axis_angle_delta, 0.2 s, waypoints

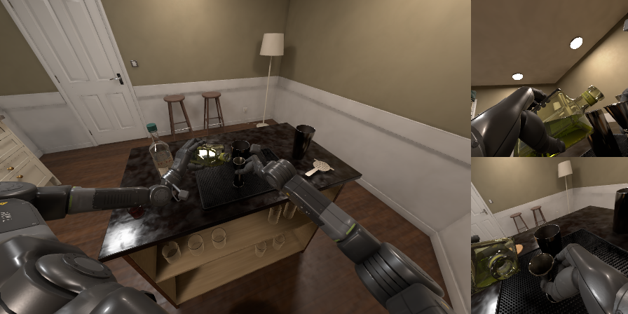R 524 237 103, -8 76 -64, 99 10 0, 6, tips 15 31 124, 16 59 125, 6 44 63, -10 42 57, -22 42 51. L 485 379 161, 92 -21 -32, -36 -18 -92, 83, tips 15 2 124, 21 -98 126, 4 -94 126, -13 -94 122, -28 -96 107. Camera 73 42 538, 72 34 -60, 43 -90 0

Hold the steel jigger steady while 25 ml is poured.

right position: -1.3 0.2 0.2; rotation: -0.01 -0.06 1.00 0.2; gripper: 0.0; thumb: 0.1 1.3 -0.4; index: 0.2 -1.3 -0.5; middle: 0.0 0.0 0.0; ring: 0.0 0.1 -0.1; little: 0.1 0.0 0.0
left position: 0.8 -0.2 0.3; rotation: 0.39 -0.81 0.43 0.9; gripper: 6.8; thumb: 0.1 -4.8 -0.6; index: 0.1 1.2 0.2; middle: 0.1 0.9 0.0; ring: 0.0 0.4 0.0; little: 0.0 0.1 0.1
